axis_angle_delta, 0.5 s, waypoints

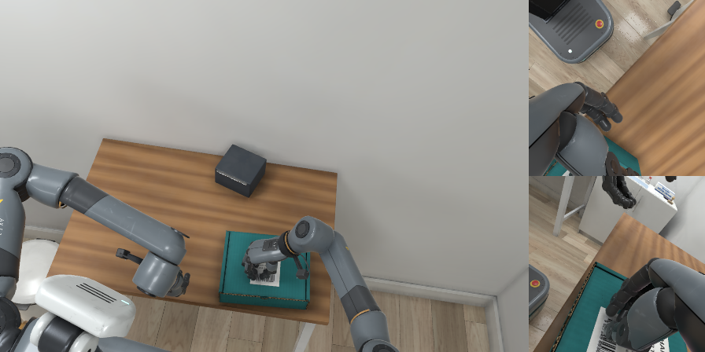R 479 -178 79, -12 1 -99, -6 100 2, 6, tips 16 36 123, 24 58 124, 6 58 125, -14 58 121. L 409 15 185, 89 -1 -45, 45 -1 89, 63, tips 17 -7 124, 27 -86 125, 6 -86 125, -16 -86 121. Base. Camera -112 -246 1323, 58 9 -81, 25 -97 8

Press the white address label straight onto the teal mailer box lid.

right position: 0.1 0.0 0.1; gripper: 0.6; thumb: 0.1 0.0 0.0; index: 0.0 0.1 0.0; middle: 0.0 0.1 0.0; ring: 0.0 0.0 0.0
left position: 0.0 0.0 0.0; gripper: 6.3; thumb: 0.0 0.0 0.0; index: 0.1 0.0 0.0; middle: 0.0 0.0 0.0; ring: 0.0 0.1 0.0
base: 0.0 0.0 0.0
